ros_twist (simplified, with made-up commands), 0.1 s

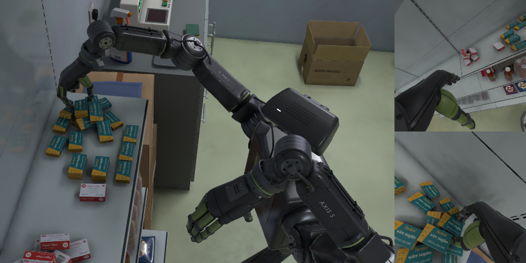R 588 -312 1298, -13 9 -99, 99 -1 -13, 39, tips 15 19 125, 24 73 126, 7 74 126, -10 41 66, -22 39 59. L 328 275 1469, 0 0 -100, -100 0 0, 96, tips 15 12 123, 21 -106 124, 4 -106 125, -13 -107 122, -28 -104 102. Base. Camera 559 797 2302, -21 -67 -72, -97 22 8

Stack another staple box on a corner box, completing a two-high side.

right_twist: {linear: {x: 0.000, y: -0.004, z: -0.001}, angular: {x: 0.00, y: 0.00, z: 0.00}}
right_gripper: {position: 0.020}
right_thumb: {thumb_x: 0.000, thumb_y: 0.029, thumb_z: 0.001}
right_index: {index_x: 0.010, index_y: -0.032, index_z: 0.000}
right_middle: {middle_x: 0.000, middle_y: -0.037, middle_z: 0.000}
right_ring: {ring_x: 0.000, ring_y: 0.000, ring_z: 0.000}
right_little: {little_x: 0.000, little_y: 0.000, little_z: 0.000}
left_twist: {linear: {x: 0.002, y: -0.007, z: 0.001}, angular: {x: 0.00, y: 0.00, z: 0.00}}
left_gripper: {position: 0.096}
left_thumb: {thumb_x: 0.000, thumb_y: 0.000, thumb_z: 0.000}
left_index: {index_x: 0.000, index_y: 0.000, index_z: 0.000}
left_middle: {middle_x: 0.000, middle_y: 0.000, middle_z: 0.000}
left_ring: {ring_x: 0.000, ring_y: 0.000, ring_z: 0.000}
left_little: {little_x: 0.000, little_y: 0.000, little_z: 0.000}
cmd_vel: {linear: {x: 0.000, y: 0.000}, angular: {z: 0.00}}
